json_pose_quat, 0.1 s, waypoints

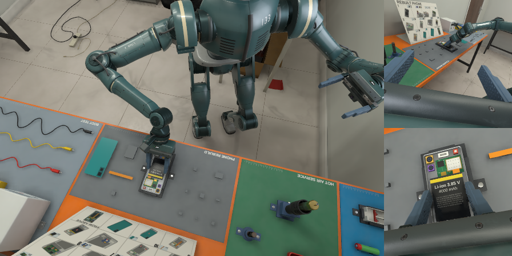R 473 -395 37, 56 -26 -79, -43 -90 0, 57. L 424 201 260, 13 -98 -12, -99 -13 -3, 110. Base. Camera 701 -282 797, -44 5 -90, 17 98 -2
{"right": {"position": [0.473, -0.395, 0.037], "rotation": [0.071, 0.922, -0.207, 0.320], "gripper": 0.057}, "left": {"position": [0.424, 0.201, 0.260], "rotation": [0.428, 0.555, -0.502, 0.506], "gripper": 0.110}, "base": [0.000, 0.000, 0.000]}

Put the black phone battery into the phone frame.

{"right": {"position": [0.473, -0.395, 0.032], "rotation": [0.068, 0.922, -0.206, 0.320], "gripper": 0.054}, "base": [0.000, 0.000, 0.001]}
